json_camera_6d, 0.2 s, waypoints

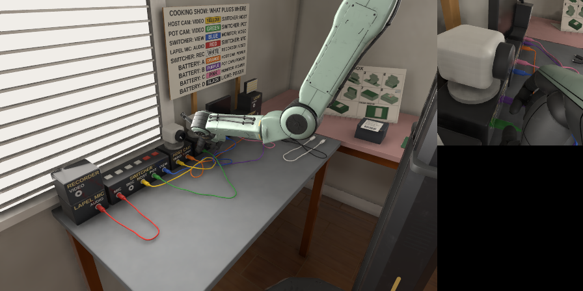R -60 13 1206, -33 64 70, 68 -35 64, 11, tips 20 35 129, 24 76 130, 8 53 79, -14 50 70. Base. Camera 635, 1 -88 -48
{"arm": {"position": [-0.060, 0.013, 1.206], "rotation": [-0.654, -0.688, 0.316, 0.680, -0.350, 0.645], "gripper": 0.011, "thumb": [0.020, 0.035, 0.129], "index": [0.024, 0.076, 0.130], "middle": [0.008, 0.053, 0.079], "ring": [-0.014, 0.050, 0.070]}, "base": [0.000, 0.000, 0.000]}

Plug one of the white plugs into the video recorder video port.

{"arm": {"position": [-0.035, -0.003, 1.189], "rotation": [-0.600, -0.713, 0.363, 0.739, -0.321, 0.592], "gripper": 0.011, "thumb": [0.021, 0.035, 0.128], "index": [0.023, 0.078, 0.130], "middle": [0.008, 0.052, 0.087], "ring": [-0.014, 0.048, 0.077]}, "base": [0.000, 0.000, 0.000]}
